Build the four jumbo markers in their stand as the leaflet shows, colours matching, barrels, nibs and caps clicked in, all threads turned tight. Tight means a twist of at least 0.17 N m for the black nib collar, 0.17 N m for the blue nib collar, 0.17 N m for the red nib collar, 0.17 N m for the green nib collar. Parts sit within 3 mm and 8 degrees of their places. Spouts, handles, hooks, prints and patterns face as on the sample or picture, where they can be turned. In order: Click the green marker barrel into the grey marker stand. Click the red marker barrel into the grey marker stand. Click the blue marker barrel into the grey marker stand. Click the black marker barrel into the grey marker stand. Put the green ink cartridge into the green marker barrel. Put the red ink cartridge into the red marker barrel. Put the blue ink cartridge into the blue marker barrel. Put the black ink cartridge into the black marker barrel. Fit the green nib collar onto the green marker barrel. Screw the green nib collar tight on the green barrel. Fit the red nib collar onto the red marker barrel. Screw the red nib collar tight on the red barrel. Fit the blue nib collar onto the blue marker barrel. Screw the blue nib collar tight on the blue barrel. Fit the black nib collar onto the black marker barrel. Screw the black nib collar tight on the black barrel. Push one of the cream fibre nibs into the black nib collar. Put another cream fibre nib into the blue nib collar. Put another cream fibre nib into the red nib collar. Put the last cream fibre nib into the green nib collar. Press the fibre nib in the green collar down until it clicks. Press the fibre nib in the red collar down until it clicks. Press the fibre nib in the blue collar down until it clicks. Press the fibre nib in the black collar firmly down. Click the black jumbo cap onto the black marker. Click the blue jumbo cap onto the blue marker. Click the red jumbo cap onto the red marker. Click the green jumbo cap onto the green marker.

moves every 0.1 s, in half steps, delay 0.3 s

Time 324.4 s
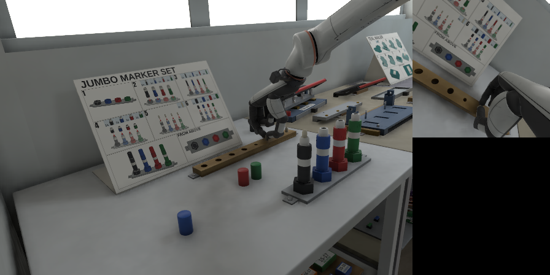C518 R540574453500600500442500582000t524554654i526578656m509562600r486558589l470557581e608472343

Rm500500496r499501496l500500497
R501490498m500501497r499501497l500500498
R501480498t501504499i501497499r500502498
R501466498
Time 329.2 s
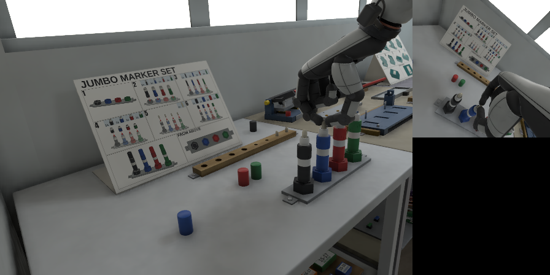C518 R558547390500600500442500582000t524551655i526580657m509563592r486560582l468558574e643467285

Rt500501500m500500505r500499505l501497505
Rm499500503r499500505l500498504
Rm499500503
Rr500500503l501500502
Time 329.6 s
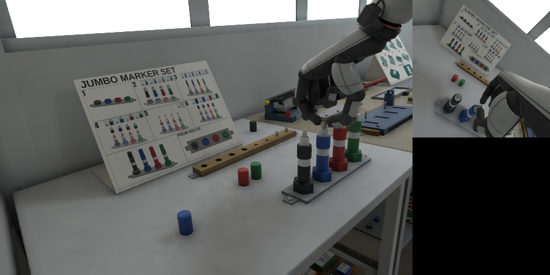C518 R558547390500600500442500582002t524549655i526584657m510562599r486559587l469557578e643467285

Rm500500503r500500503l501500502
Rm500500503l501500502
Rm500500503r500499502l500500503
Rm500501503
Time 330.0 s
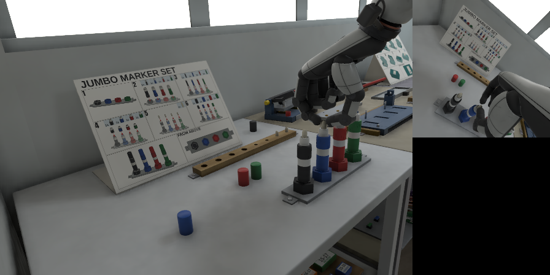C518 R558547390500600500442500582001t524550655i526584657m509561602r486559592l469556582e643467285

Rr500499501
R500500503r500499501l501500501
hold
R500500500
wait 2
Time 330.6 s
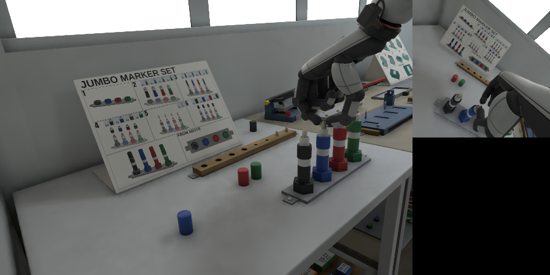C518 R558547391500600500442500582002t524550655i526584657m509562605r486557594l470556585e643467285

R502486501t500494500i499505500
R501476506
R497476533
R493488562
R489508592
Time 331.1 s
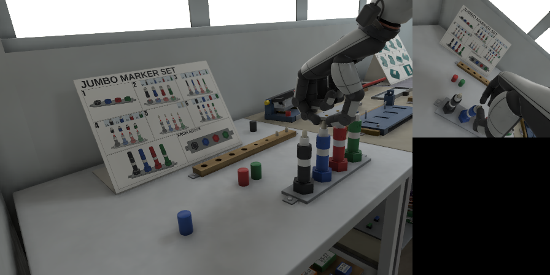C518 R558545391500600500442500582006t524547655i525587657m509562606r486557594l470556585e643467285

R488526609
R488538616
R489540614
R489542614
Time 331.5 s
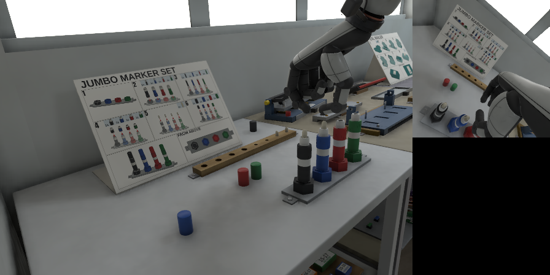C518 R556545406501600499442501582010t524544655i525589657m509562606r486557594l470556585e631463299

R489544614
R487544613
R487544610
R489542597
